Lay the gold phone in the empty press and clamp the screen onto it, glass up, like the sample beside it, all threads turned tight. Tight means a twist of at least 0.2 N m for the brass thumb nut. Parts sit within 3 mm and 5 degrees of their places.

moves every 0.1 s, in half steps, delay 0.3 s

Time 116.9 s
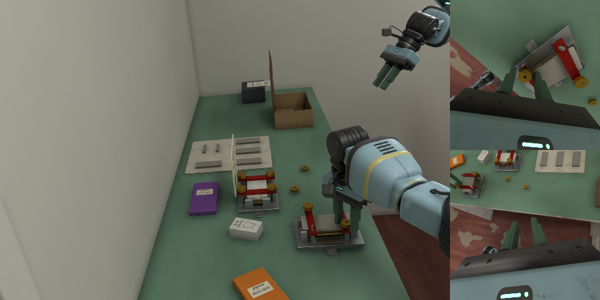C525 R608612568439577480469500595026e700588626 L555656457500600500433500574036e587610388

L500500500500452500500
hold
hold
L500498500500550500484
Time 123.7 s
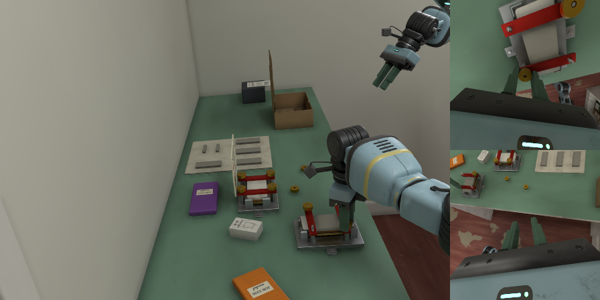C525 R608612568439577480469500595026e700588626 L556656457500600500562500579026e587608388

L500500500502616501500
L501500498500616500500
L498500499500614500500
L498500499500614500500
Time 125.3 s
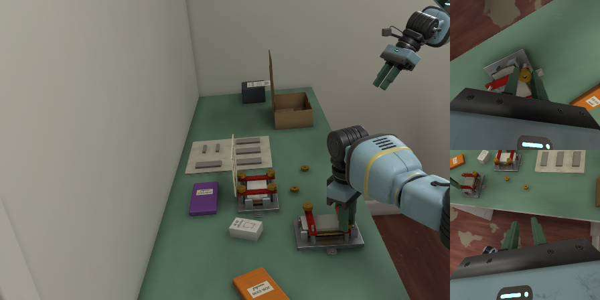C525 R608612568439577480469500595026e700588626 L556656457500600500434500425025e587606387

L499500502500384500500
L502500501500384500500
L502500501500386500500
L500500500500386500500e500496500
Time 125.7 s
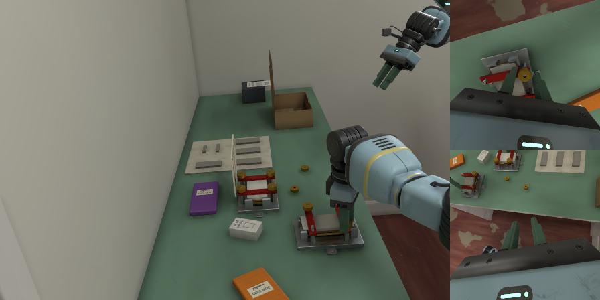C525 R608612569439577480469500595026e700588626 L555656457500600500463500407033e587606388

L500500500500384500500
L500500500500384500500
L500502500500384500500
L500500500500384500500
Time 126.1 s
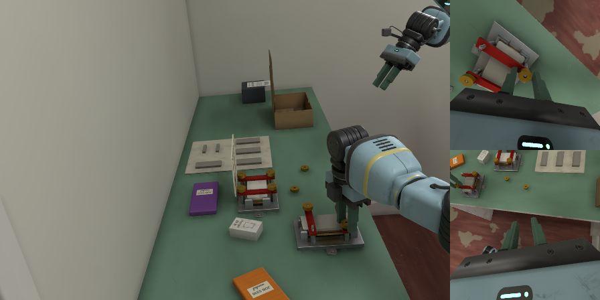C525 R608612568439577480469500595026e700588626 L556656458500600499546499411033e587607388

L500500500500386500500
L500500500500386500500e501496498
L500500500500386500500
L500498500500384500500
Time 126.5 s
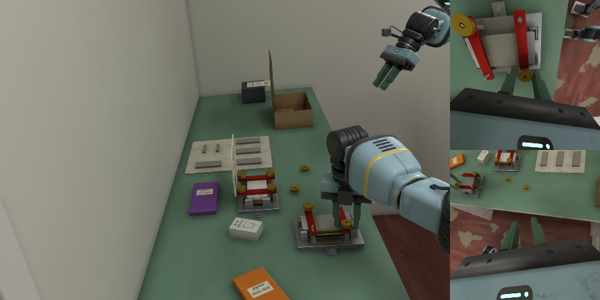C525 R608612568439577480469500595026e700588626 L556656458500600500597500477033e587608388

L500500500500384500500
L500500500500384500500
L500500500500384500500
L500500500500386500500e500498500
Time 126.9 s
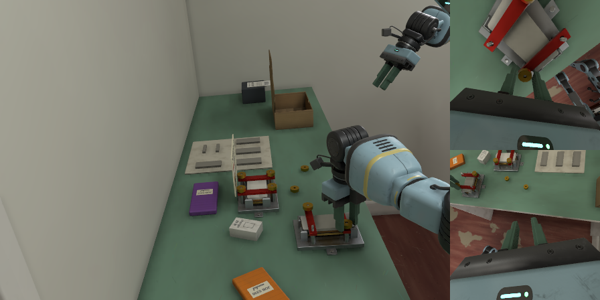C525 R608612568439577480469500595026e700588626 L556656458500600500581500558033e587608388

L500500500500386500500
L500500500500384500500
L500502500500384500500
L500500500500386500500
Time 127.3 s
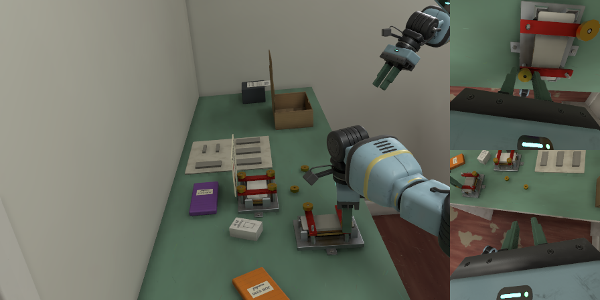C525 R608612568439577480469500595026e700588626 L556656458500600500510500600033e587609388

L500500500500384500500e499500502
L500500500500384500500
L500500500501392498488
L500500500501462498500
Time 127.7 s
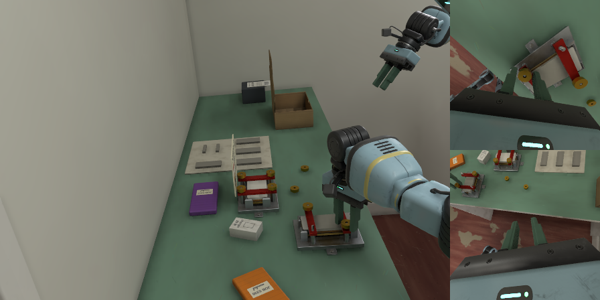C525 R608612568439577480469500595026e700588626 L555656457500600500431500572033e587610388

L500500500500552500500
L500500500500602500500
L500500500500614500500e500492500
L500500500499616502500
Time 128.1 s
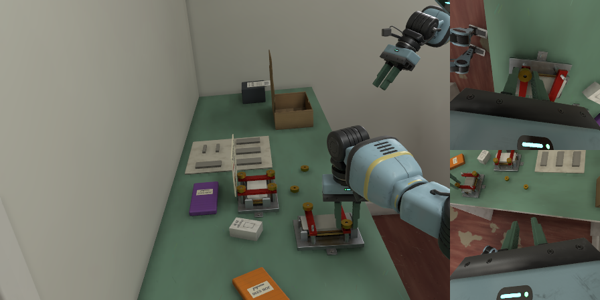C525 R608612568439577480469500595026e701588626 L556656458500600500402500517026e587610388

L500500500499616502500
L500500500500614500500
L500500500500614500500
L500500500500616500500e498490499
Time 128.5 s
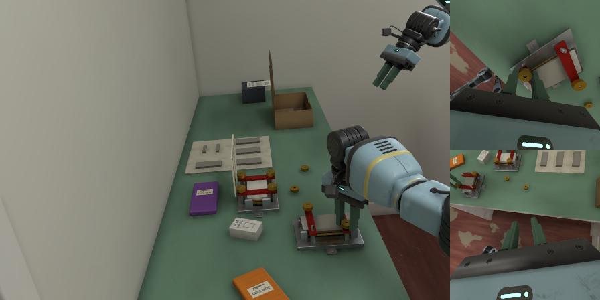C525 R608612568439577480469500595026e701588626 L556656458500600500444500583026e587609388

L500500500500616500500
L500500500500616500500
L500500500500616500500
L500500500500616500500
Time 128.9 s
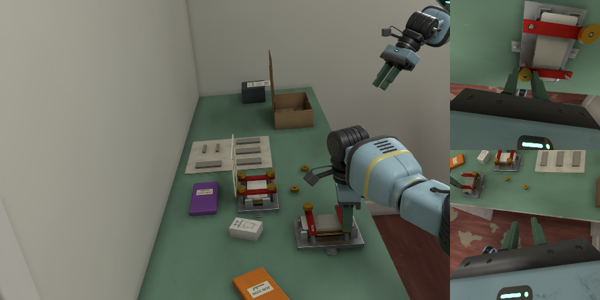C525 R608612568439577480469500595026e701588626 L556656457500600500525500597026e587608388

L500500500500616500500
L500500500500614500500
L500500500500616500500e500492500
L500500500500616500500
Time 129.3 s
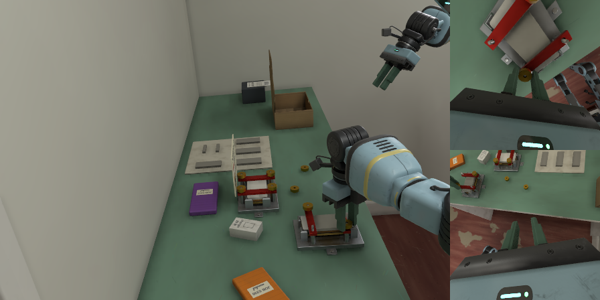C525 R608612568439577480469500595026e700588626 L556656457500600500590500544026e587608388

L500500500500616500500
L500500500500616500500
L500500500500614500500
L500500500500616500500
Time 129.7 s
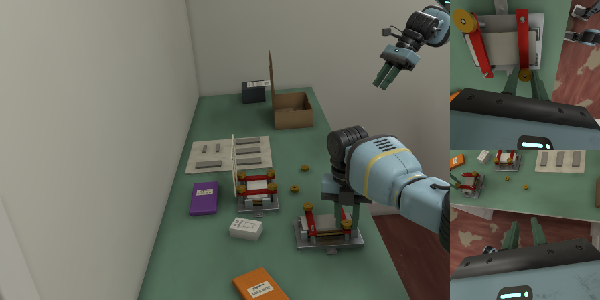C525 R608612568439577480469500595026e701588626 L556656457500600500592500461026e587607388

L500500500500616500500e501494498
L500500500500614500500
L500500500500614500500
L500500500500614500510
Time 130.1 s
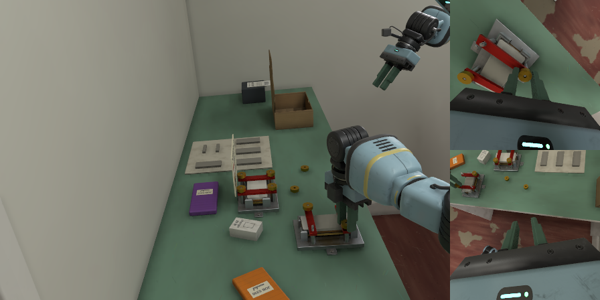C525 R608612568439577480469500595026e701588626 L556656457500600499531499405026e587607388

L500500500500556500506
L500500500500464500500
L500500500500404500500e498494499
L500500500500388500500
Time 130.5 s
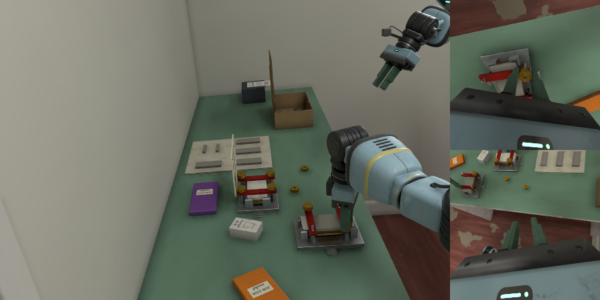C525 R608612568439577480469500595026e701588626 L556656457500600499449500414031e587607388

L500498500500386500500
L500498500502386501500
L500502500500384500500
L500500500500384500500
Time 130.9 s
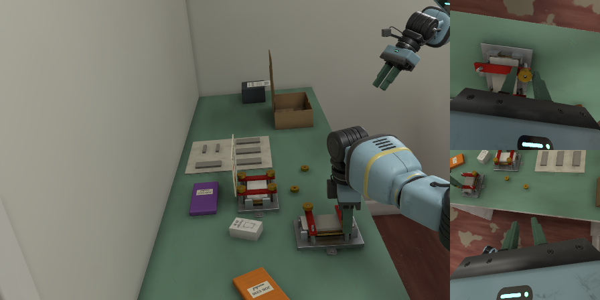C525 R608612568439577480469500595026e700589626 L556656457500600499497499400032e587606388

L499500502500384500500e499498502
L500500500500384500500
L500500500500386500500
L500500500500386500500
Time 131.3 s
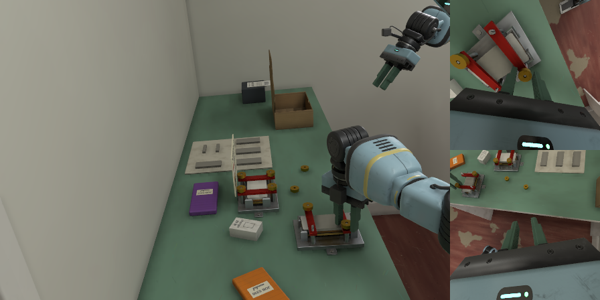C525 R608612568439577480469500595026e700588626 L555656457500600499573500432032e587608388

L500500500500386500500
L500500500500386500500e501498498
L500500500500384500500
L500500500500384500500
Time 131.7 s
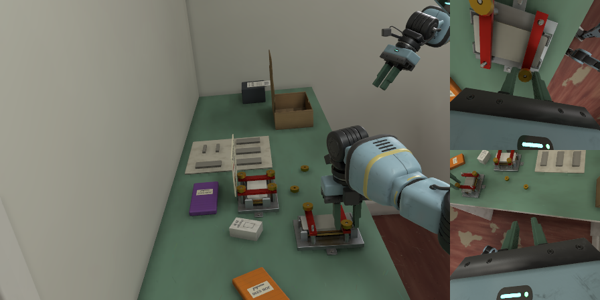C525 R608612568439577480469500595026e700588626 L555656458500600499599500511032e587608388

L500502500500386500500
L500500500500386500500
L500500500500384500500
L500500500500384500500e500498500
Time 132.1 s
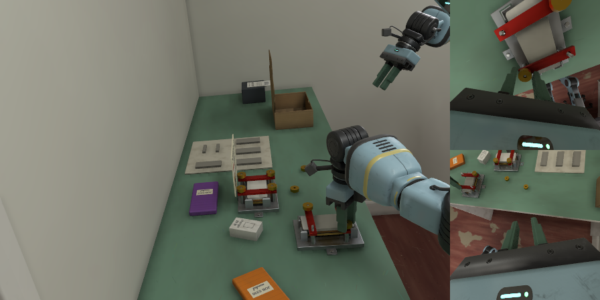C525 R608612568439577480469500595026e700588626 L555656458500600500557500582032e587608388

L500500500500386500500
L500500500500384500500
L500500500500384500500
L500500500500384500500
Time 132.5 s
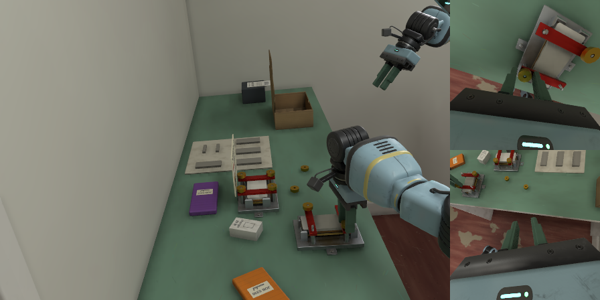C525 R608612568439577480469500595026e700588626 L555656458500600500475500597032e587609388

L500500500500386500500e500498500
L500500500500408500500
L500498500500452500500
hold
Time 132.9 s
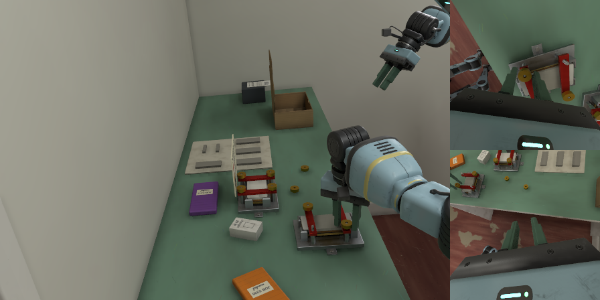C525 R608612568439577480469500595026e700588626 L555656458500600500410500545032e587610388

L500500500500498500500
hold
hold
L500500500500548500488
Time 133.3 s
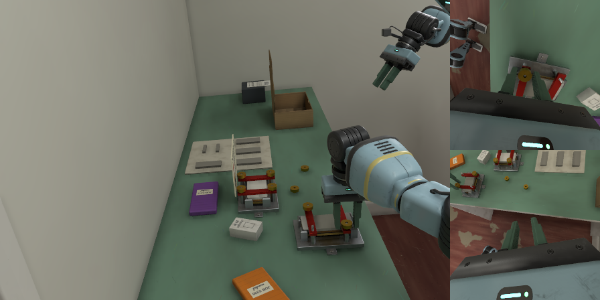C525 R608612568439577480469500595026e701588626 L556656458500600500400500504032e587610388

L500500500500598500500
L500500500500616500500
L500500500500616500500
L500500500500616500500
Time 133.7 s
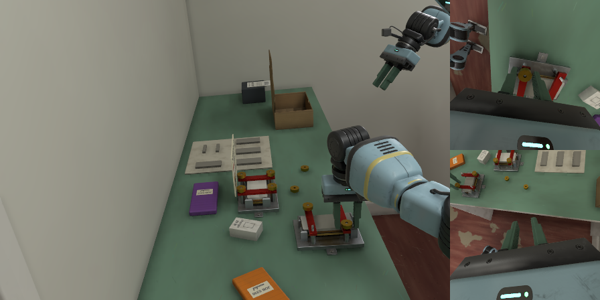C525 R608612568439577480469500595026e701588626 L556656458500600500401500516027e587610388

L500500500500618500500e498488499
L500500500500618500500
L500500500500618500500
L500500500500618500500
